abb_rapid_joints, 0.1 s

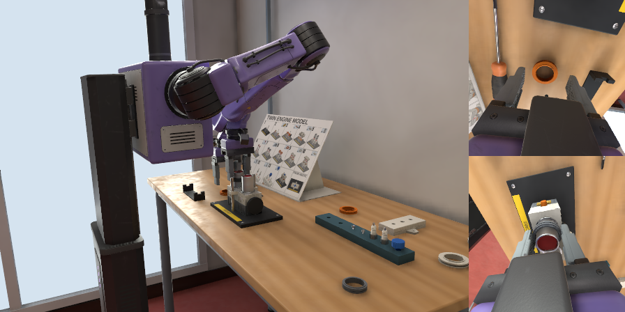R joints 114 10 63 125 -63 -69 37, 282 13 113, 0 0 -100, 100 -2 0, 47. L joints 94 60 60 138 -85 -84 13, 318 181 59, 0 0 -100, -100 2 0, 72. Torso joints 794. Base. Camera -248 -1070 416, 42 89 -19, 90 -44 -4
T_ROB_R: MoveAbsJ [113.7,9.8,62.6,125.3,-63.4,-68.7,37.4], vmax, fine, tool0;
T_ROB_R: g_MoveTo 46.8;
T_ROB_L: MoveAbsJ [94.2,60.1,59.6,137.7,-85.0,-83.8,13.4], vmax, fine, tool0;
T_ROB_L: g_MoveTo 72.1;
Set_torso [794.0];
Set_base [0.0,0.0,0.0];

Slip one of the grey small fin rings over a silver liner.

T_ROB_R: MoveAbsJ [112.7,9.5,62.1,125.0,-64.8,-68.5,37.9], vmax, fine, tool0;
T_ROB_R: g_MoveTo 36.8;
T_ROB_L: MoveAbsJ [94.2,60.1,59.5,137.6,-85.1,-83.8,13.3], vmax, fine, tool0;
Set_base [-0.1,0.0,0.0];
